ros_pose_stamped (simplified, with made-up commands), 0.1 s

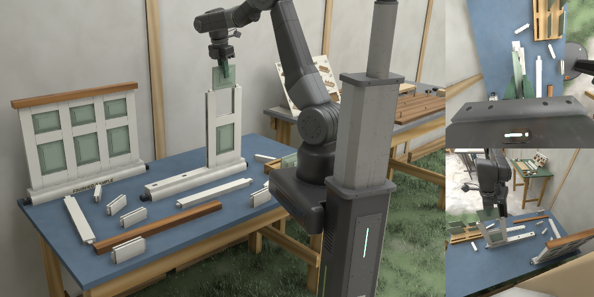R 628 133 443, 6 -16 -98, -94 -35 0, 12. Base. Camera -1065 682 821, 89 -28 -37, -30 -95 0
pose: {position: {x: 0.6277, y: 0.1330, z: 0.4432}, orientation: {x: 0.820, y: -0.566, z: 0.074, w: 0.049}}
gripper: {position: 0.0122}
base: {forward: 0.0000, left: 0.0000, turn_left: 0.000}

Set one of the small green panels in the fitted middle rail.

pose: {position: {x: 0.6282, y: 0.1326, z: 0.4384}, orientation: {x: 0.820, y: -0.566, z: 0.074, w: 0.049}}
gripper: {position: 0.0000}
